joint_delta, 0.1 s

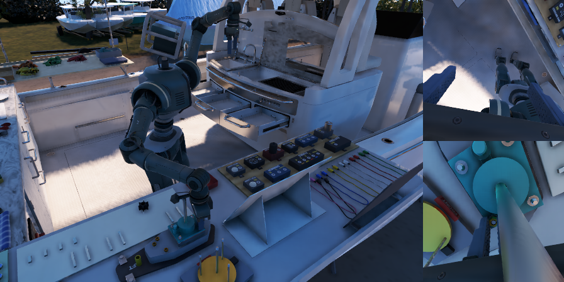R joints 44 72 -43 67 -103 88 134, 427 -593 91, 0 0 -100, -59 81 0, 12. L joints -1 141 37 93 -32 109 -148, 312 276 535, 0 0 -100, 0 -100 0, 110. Torso joints 507. Base. Camera 689 -1257 865, -27 82 -51, 95 31 0

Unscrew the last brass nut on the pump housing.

R503501495500502499346496 B500500500
